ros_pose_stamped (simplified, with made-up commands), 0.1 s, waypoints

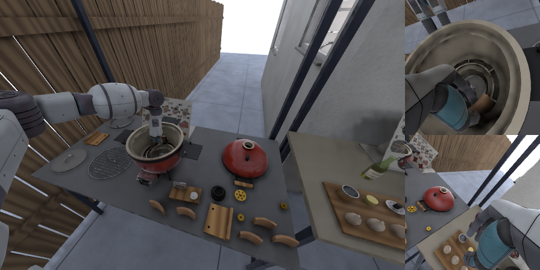R 424 -521 500, 0 0 -100, 94 34 0, 32, tips 21 32 153, 34 84 155, 9 84 154. L 699 459 176, 35 21 -91, 81 43 41, 9, tips 22 -44 152, 33 -74 155, 9 -73 154. Base. Head 16 41. Camera 184 24 734, 72 21 -66, 28 -96 0
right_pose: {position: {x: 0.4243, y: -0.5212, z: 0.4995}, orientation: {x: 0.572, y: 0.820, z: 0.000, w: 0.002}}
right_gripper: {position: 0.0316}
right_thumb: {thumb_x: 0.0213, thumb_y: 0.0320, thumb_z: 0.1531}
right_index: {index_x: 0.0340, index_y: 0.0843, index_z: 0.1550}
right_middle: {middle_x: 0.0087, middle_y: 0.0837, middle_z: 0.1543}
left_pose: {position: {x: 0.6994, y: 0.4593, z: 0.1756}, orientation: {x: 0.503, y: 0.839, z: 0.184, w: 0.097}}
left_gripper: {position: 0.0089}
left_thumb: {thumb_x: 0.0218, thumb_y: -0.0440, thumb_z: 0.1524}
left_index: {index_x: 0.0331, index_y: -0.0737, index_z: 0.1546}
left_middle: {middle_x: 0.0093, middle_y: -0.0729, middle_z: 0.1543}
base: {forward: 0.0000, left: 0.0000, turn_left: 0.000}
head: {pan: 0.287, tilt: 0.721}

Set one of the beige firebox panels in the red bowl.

right_pose: {position: {x: 0.4254, y: -0.5215, z: 0.4985}, orientation: {x: 0.572, y: 0.820, z: 0.000, w: 0.002}}
right_gripper: {position: 0.0313}
right_thumb: {thumb_x: 0.0218, thumb_y: 0.0324, thumb_z: 0.1528}
right_middle: {middle_x: 0.0087, middle_y: 0.0839, middle_z: 0.1543}
left_pose: {position: {x: 0.7003, y: 0.4586, z: 0.1708}, orientation: {x: 0.504, y: 0.839, z: 0.182, w: 0.094}}
left_gripper: {position: 0.0000}
left_thumb: {thumb_x: 0.0236, thumb_y: -0.0580, thumb_z: 0.1480}
left_index: {index_x: 0.0317, index_y: -0.0648, index_z: 0.1516}
left_middle: {middle_x: 0.0088, middle_y: -0.0655, middle_z: 0.1513}
base: {forward: 0.0000, left: -0.0003, turn_left: 0.000}
head: {pan: 0.272, tilt: 0.719}
